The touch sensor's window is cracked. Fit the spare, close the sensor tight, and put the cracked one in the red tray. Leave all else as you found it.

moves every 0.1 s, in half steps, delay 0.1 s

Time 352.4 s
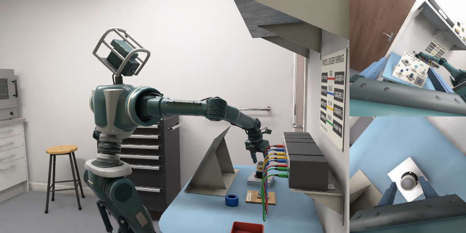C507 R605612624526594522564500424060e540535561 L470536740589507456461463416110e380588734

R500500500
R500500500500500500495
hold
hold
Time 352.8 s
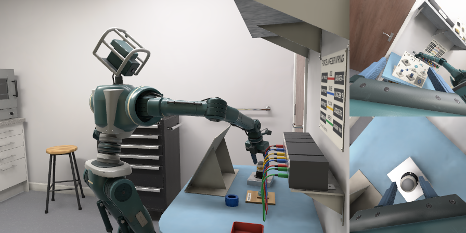C507 R605612624526594522564500424055e540535561 L470536740589507456461463416110e380588734

R500500500500500500495
hold
R500500500500500500495
hold
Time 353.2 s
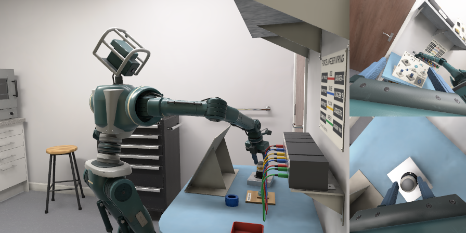C507 R605612624526594522564500424045e540535561 L470536740589507456461463416110e380588734

R500500500500500500495
hold
R500500500500500500495
hold
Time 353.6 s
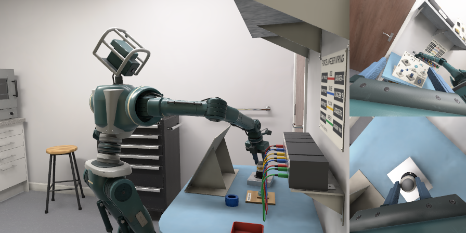C507 R605612624526594522564500424040e540535561 L470536740589507456461463416110e380588734

R500500500500500500495
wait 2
R500488500
R500474500
R500468500
R500472500
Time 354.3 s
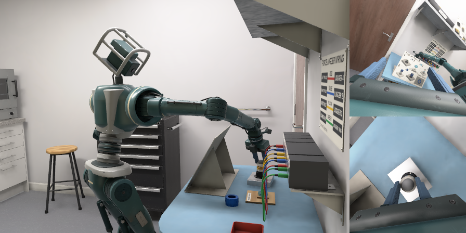C507 R605609624526594522564500424040e540534560 L470536740589507456461463416110e381588734

R500484500
hold
hold
hold
